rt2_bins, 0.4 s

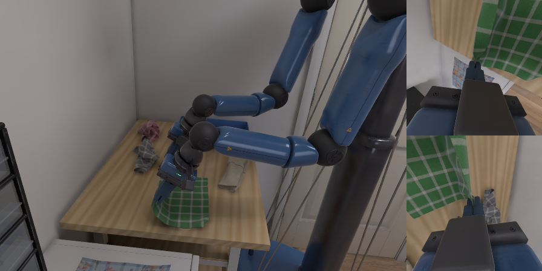R 566 19 95, 50 3 -87, 87 -1 50, 5. L 568 234 95, 50 0 -87, -87 1 -50, 2. Base. Camera 480 828 583, -3 -90 -44, -100 0 6

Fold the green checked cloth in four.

0 162 128 106 129 126 128 255 162 128 106 129 124 128 255 128 128 128
